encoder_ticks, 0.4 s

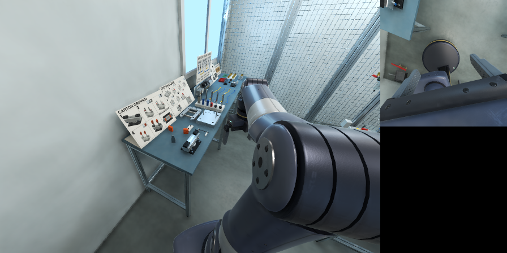R joints 27 6 86 0 87 -27, 366 -155 1165, 0 0 -100, 0 -100 0, 110. Torso joints 512. Base. Camera 24 135 1550, 76 -17 -62, -22 -98 0
2354,2117,3031,2048,3044,1742,110,512,0,0,2048

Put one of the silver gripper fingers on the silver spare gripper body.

2355,2117,3031,2048,3043,1742,110,512,16,-27,2061
